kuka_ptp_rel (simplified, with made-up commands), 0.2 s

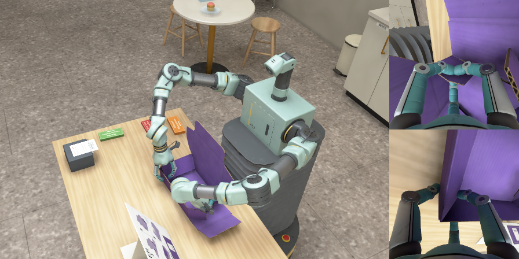R joints 111 22 -126 89 -76 69 138, 522 -94 842, -9 17 -98, 29 95 14, 38, tips 0 -37 149, 10 9 147, -26 15 148. L joints 96 21 -114 76 -86 121 38, 421 128 844, -68 -3 -73, 62 52 -60, 0, tips 0 6 131, 5 -2 131, -10 -7 132. Torso joints 256. Base. Camera 1046 906 2127, -41 -62 -67, -85 52 4

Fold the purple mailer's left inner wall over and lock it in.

R: PTP_REL {A1 -0.01, A2 0.39, A3 -0.14, A4 0.31, A5 -0.13, A6 -0.15, A7 -0.05}
R: GRIP(22.5)
R: SET_index({index_x -0.9, index_y -0.6, index_z -0.4})
R: SET_middle({middle_x 1.9, middle_y -2.3, middle_z -0.9})
L: GRIP(14.3)
